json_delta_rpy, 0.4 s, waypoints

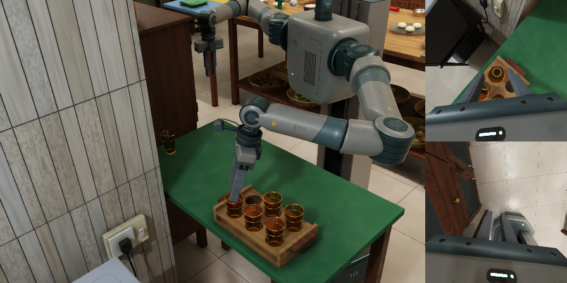R 291 -510 867, 0 0 -100, -100 1 0, 22. L 624 359 884, 23 -11 -97, -42 -91 0, 67. Base. Camera 1051 1236 1648, -33 -78 -52, -90 43 -7

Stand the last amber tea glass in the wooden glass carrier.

{"right": {"position": {"x": -0.1, "y": 0.0, "z": 0.1}}, "left": {"position": {"x": -1.5, "y": -36.2, "z": 10.4}, "rotation": {"roll": 0.0, "pitch": 0.1, "yaw": 5.4}, "grip": 0.62}}
